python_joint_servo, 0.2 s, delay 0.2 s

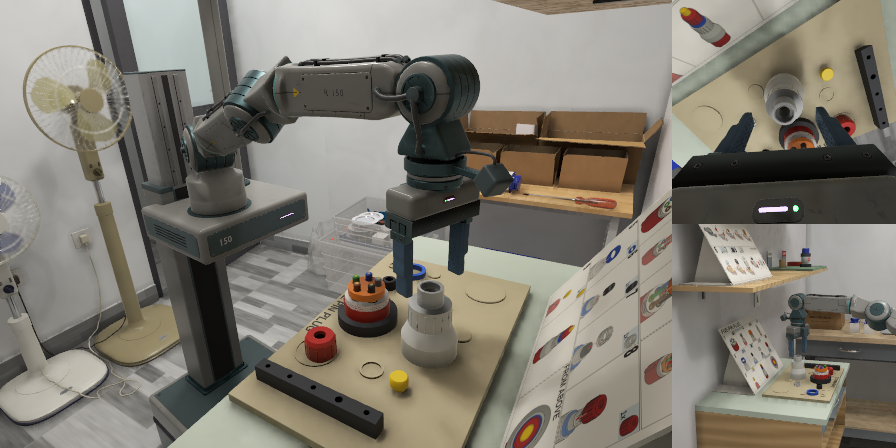R joints 20 68 42 28 -39 90 -166, 758 -139 131, 0 0 -100, -28 -96 0, 80. Torso joints 535. Camera 980 -553 394, -63 68 -38, 75 66 -6
arm.servo_j([0.357, 1.185, 0.739, 0.491, -0.676, 1.575, -2.895])
arm.gripper.move(0.080)
torso.move(0.535)

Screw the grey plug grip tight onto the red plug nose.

arm.servo_j([0.393, 1.190, 0.731, 0.608, -0.674, 1.476, -2.861])
